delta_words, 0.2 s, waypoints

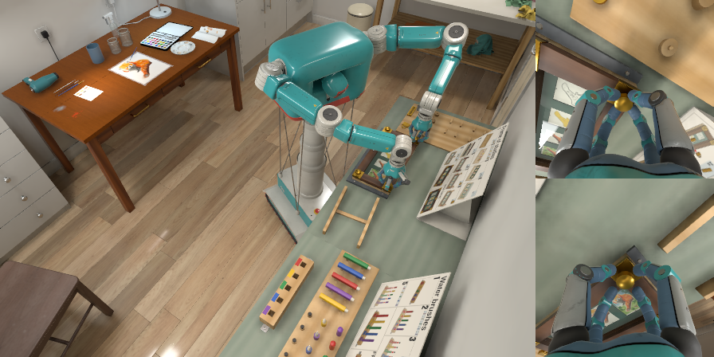R 459 1189 952, -1 100 -1, -87 0 49, 36, tips 0 -25 123, 24 0 123, 0 25 123, -25 0 123. L 642 1190 1218, 0 100 0, 77 0 64, 18, tips 0 15 123, 17 0 123, 0 -16 123, -15 0 122. Base. Camera 1246, -3 77 64, 100 4 0

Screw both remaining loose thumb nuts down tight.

R right 1 cw 1 close 6t500504500i496500500m500495500r505500500 L down 2 tipaway 0 close 14t500489495i483500491m502517491r515500492 B500500500
